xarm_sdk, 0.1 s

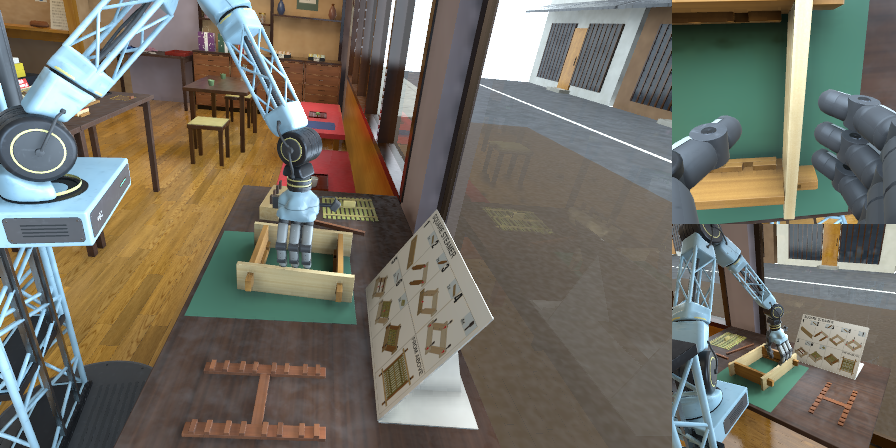R 620 -53 124, 2 -6 -100, -30 -95 5, 65, tips 0 -50 176, 30 37 178, 0 38 178, -30 39 178. Camera 479 -937 663, 23 86 -45, 97 -21 9
arm.set_servo_cartesian([619.8, -53.3, 124.0, 177.1, -2.2, -17.6])
arm.set_gripper_position(360)
arm.move_thumb(0.0, -50.0, 176.1)
arm.move_index(30.3, 37.2, 177.8)
arm.move_middle(0.0, 37.8, 177.9)
arm.move_ring(-30.3, 38.8, 178.1)

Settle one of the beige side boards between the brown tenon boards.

arm.set_servo_cartesian([612.1, -66.3, 114.1, 175.8, -0.3, -17.2])
arm.set_gripper_position(244)
arm.move_thumb(0.0, -38.4, 176.1)
arm.move_index(30.3, 25.7, 177.8)
arm.move_middle(0.0, 25.7, 177.9)
arm.move_ring(-30.3, 26.7, 178.1)
